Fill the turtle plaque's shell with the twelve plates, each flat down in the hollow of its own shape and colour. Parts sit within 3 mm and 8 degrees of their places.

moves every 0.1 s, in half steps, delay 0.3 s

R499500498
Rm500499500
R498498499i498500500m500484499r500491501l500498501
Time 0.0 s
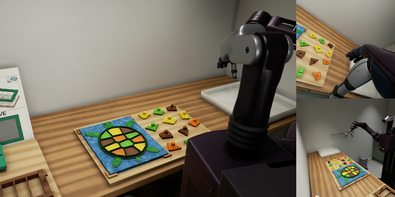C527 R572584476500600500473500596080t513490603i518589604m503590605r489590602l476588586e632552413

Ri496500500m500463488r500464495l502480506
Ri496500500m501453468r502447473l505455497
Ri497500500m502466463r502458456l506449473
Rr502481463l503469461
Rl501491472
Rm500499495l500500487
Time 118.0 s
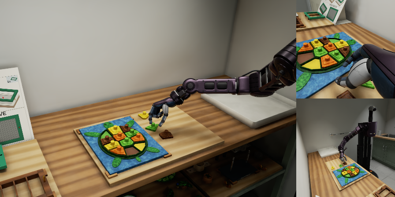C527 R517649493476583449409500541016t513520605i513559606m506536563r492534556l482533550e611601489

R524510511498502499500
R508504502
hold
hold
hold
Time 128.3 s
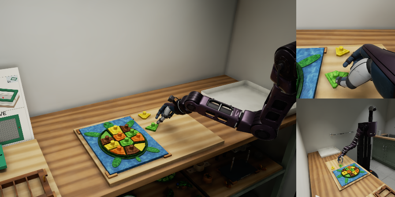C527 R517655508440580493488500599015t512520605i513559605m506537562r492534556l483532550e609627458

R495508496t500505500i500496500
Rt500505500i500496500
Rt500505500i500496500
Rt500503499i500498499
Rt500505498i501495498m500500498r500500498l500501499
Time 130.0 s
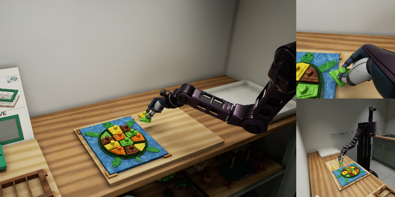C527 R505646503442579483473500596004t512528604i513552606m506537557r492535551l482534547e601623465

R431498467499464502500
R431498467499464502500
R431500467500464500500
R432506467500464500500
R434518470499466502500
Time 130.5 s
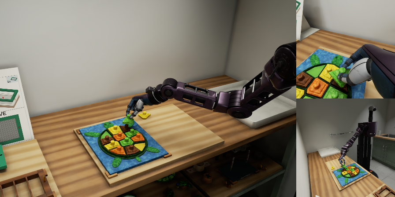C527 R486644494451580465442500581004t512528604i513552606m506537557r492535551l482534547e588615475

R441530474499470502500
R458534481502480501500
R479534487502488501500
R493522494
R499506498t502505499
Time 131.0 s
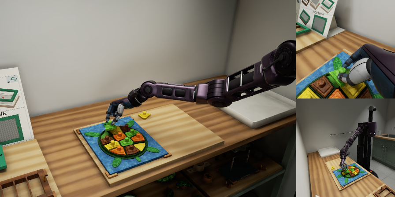C527 R469648486465579450419501559004t512528604i513552606m506537557r492535551l482534547e568606475

hold
hold
hold
hold
R505498497
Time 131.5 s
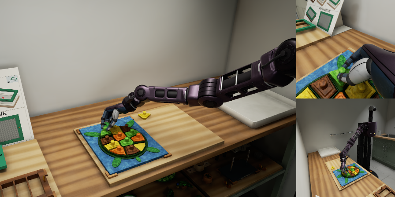C527 R466653485467580449416500554004t513528605i513552605m506537557r492535551l482534547e561604471

hold
hold
hold
R503500497500506500500
R505504497500512500500
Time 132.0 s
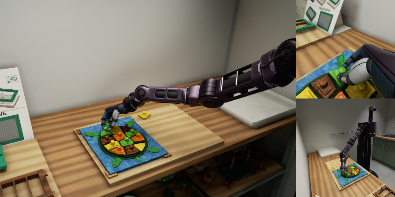C527 R466653485467580449416500554004t513528605i513552605m506537557r492535551l482534547e562605471

R505508497500510500500
R503510497
R501510498
R501508498t500504499i500496499
Rt500501500i500499500
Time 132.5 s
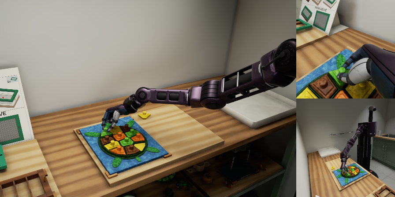C527 R466654485464580451419500559004t513528605i513552605m506537557r492535551l482534547e563606471

R502500499t500499500i500501500
R502500499t500497500i500503500
Rt500495500i500505500
Rt500492500i500506500m500500502r500500502l500500501
Rt500494500i500504500m500499503
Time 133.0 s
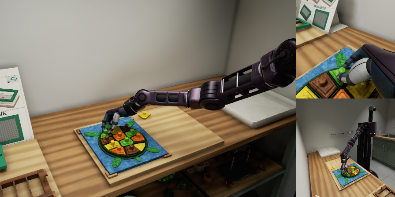C527 R466656485464580451419500559005t513527605i513553606m506537557r492535551l482534547e562606470

Rt500497500m499500504l500500501
R502496499r499500502l500500501
R506486502500502500500l500500501
R512476510502506501500m500500501l500500501
R526470524502512501500r500500501l500500501
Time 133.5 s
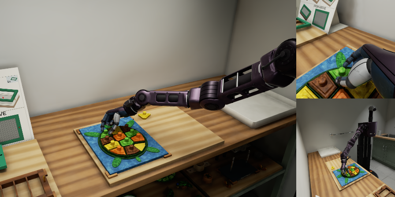C527 R466656485464580451419500559015t513520605i513559606m506536560r492535553l482534547e562606470

R541470537501520498500
R556476552503528497500r500499501
R563482562503532497500
R566490567503534497500
R566498565503536497500
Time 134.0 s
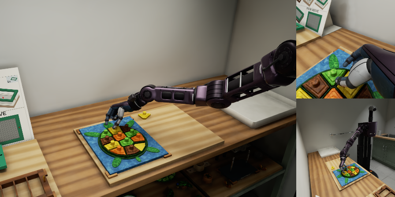C527 R471651490460580455425500566016t513519605i513560606m505537562r491535555l482534549e571607475

R567500568503536497500
R567502568501536496500
R567502568501536496500
R566504567502536494500
R560508564502534494500
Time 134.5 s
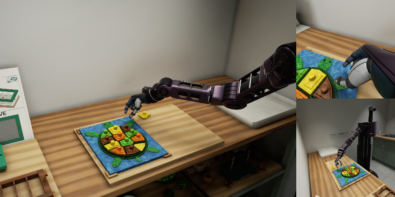C527 R488648509451583472450500586016t513519605i513560606m505537562r491534555l482534549e586610479

R554508556501530496500
R543512544501524496500
R531512530501518496500
R515508513501510498500
R504502501
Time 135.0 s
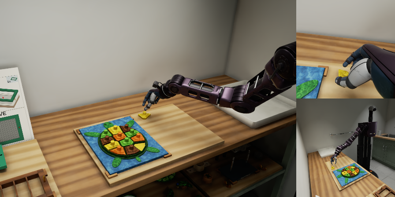C527 R505649528448585489479500598016t513519605i513560606m505537562r491534555l482534549e594613478

hold
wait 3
R499500498
hold
hold
hold
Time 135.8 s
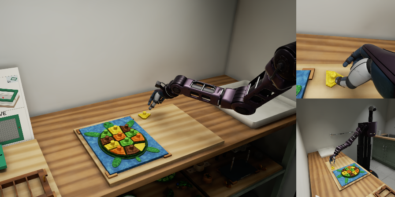C527 R510651532448585493487500599016t513519605i513560606m505537562r491534555l482534549e595614478

R492510498
R484524497
R480532496
R481530494t500506500i500494500l501499501
R485522495
R488516497t500506500i500494500
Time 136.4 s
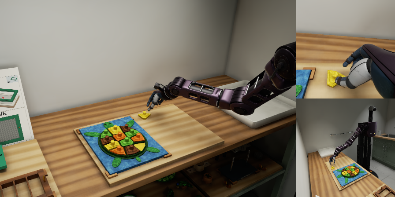C527 R508654532448585493487500599016t513519605i513560606m505537562r491534555l482534549e592614477

R495508496t499506500i500494500
Rt499505500i500494500
Ri500495500
Rt501505498i501494498r500500499l500500499
Ri501494497m500500498r500500498l500500498
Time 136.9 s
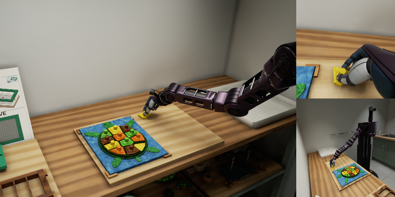C527 R504660532448585493487500599006t513526605i513553606m505537562r491534555l482533550e587614475

Rm500500497r500500497
R501498498500502500500l500500498
R501492498500508500500m500500497r500501498
R501486496500516500500
R500488494500526500500
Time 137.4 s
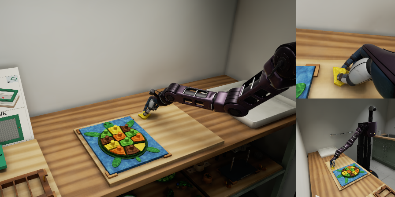C527 R504660532448585493487500599004t513527605i513551605m505537560r491534554l482533548e587614475

R499492496502534501500e472510475
R499496496502538501500r500500499l500501499e466508473
R500500494501538498500
R500502494501536498500
R497502495500532500500
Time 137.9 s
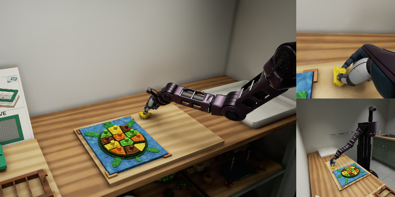C527 R504658531448585503506500600004t513527605i513551605m505537558r491534552l482533547e584617471

R499506496500524500500
R501510496500516500500t500504499i500497499
Rt500501500i500499500
Rt500499500i500501500
Rt500497500i500503500
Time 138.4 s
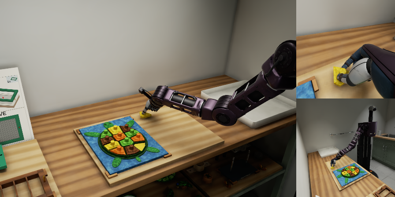C527 R504659531451585518536500593004t513527605i513551605m505537557r491534551l482534546e575618464

Rt500497500i500503500
Rt500497500
Rm500500502r500500502l500500501
Rt500499500i500501500m500499503l501499502
R501496498t500497500i500504500l501499502
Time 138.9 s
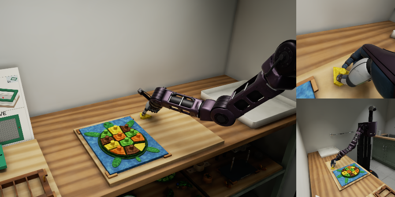C527 R504660531452586520539500592008t513524605i513554605m505537557r491534551l482534546e574617464

R502480499500496500500m500500502r500500502l501499502
R504464499500488500500m500500502
R511462499500478500500r500500502l500500501
R513468500500470500500m500500501l500500501
R515480500500464500500
R514490502500464500500
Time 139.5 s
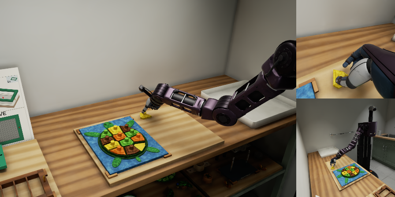C527 R504655531451586517533500594014t513520605i513558605m505536561r492534554l482533549e576618465

R513494504502464501500e547488537
R513496506502464501500
R511498505500470500500
R507498504499480502500
R504500501500490500500
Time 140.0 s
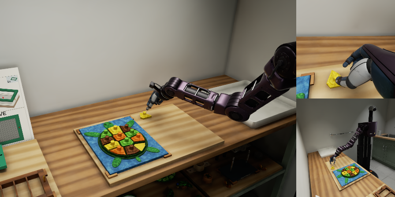C527 R508651531448586501501499600015t513520605i513559605m505536562r492534555l482533550e588617472

R501498498500496500500
hold
hold
R493512496
R487526494
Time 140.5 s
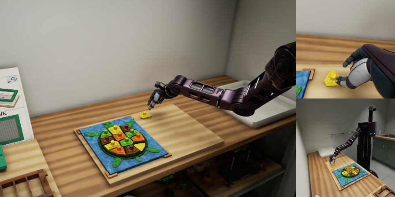C527 R509651532448585494487500599015t513520605i513559605m505536562r492534555l482533550e594614477

R483532495
R481530494t500506500i500495500
R485524495
R490516497t500506500i500495500
R495506496500500500500t500505500i500494500
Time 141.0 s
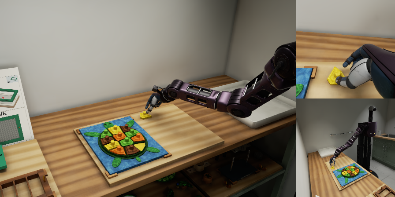C527 R506657532448585494487500599014t513520605i513558605m505536562r492534555l482533550e591615475

Rt500505500i500494500
Ri500497500
Rt501505498i501495498r500500499
R501500498t500505498i501494498m500500498r500500498l500501498
Rt500507498i501492498
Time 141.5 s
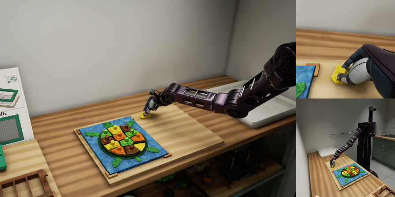C527 R504660531448585494487500599004t513527605i513552606m505536562r492534555l482533550e587615474

R501496498m500500497r500500498
R501486496r500500498l500500498
R500472494500504500500
R499456483500510500500m500501498r500500498
R498444470500516500500
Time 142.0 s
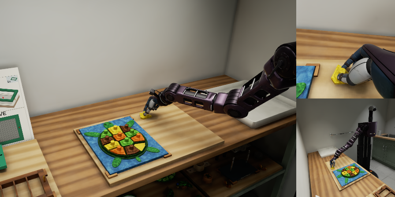C527 R504659531448585494488500599003t512527605i513551606m505536559r492534553l482533548e587615474

R499446456500524500500
R496454443500532500500
R496468436500536500500e471522456
R494480436500538500500
R495490434500538500500e455522433
